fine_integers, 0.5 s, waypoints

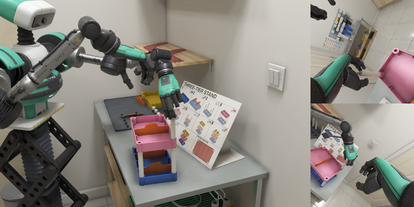R 552 -246 443, 12 11 -99, 75 64 16, 29, tips 15 25 124, 21 69 125, 4 69 125, -12 70 122, -28 72 109. L 633 -93 284, 29 4 -96, -11 99 0, 29, tips 15 -25 125, 24 -69 125, 6 -69 125, -10 -41 66, -21 -39 59. Base. Camera 802 -1091 694, -21 91 -34, 98 21 -4
55199,-24596,44281,12848,27864,2254,2940,1510,2484,12448,2093,6904,12512,410,6944,12489,-1241,7009,12169,-2751,7212,10938,63295,-9300,28445,-1610,28371,305,2902,1520,-2505,12463,2380,-6931,12511,593,-6883,12496,-1002,-4051,6568,-2109,-3925,5948,0,0,0

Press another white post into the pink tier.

55226,-24522,44258,12885,27851,2184,2977,1514,2490,12449,2091,6904,12552,407,6897,12539,-1244,7003,12172,-2744,7197,10937,63309,-9296,28479,-1481,28452,252,1788,1520,-3105,12363,2381,-6356,12514,592,-6307,12499,-1008,-4053,6507,-2162,-3934,5897,15,36,-9
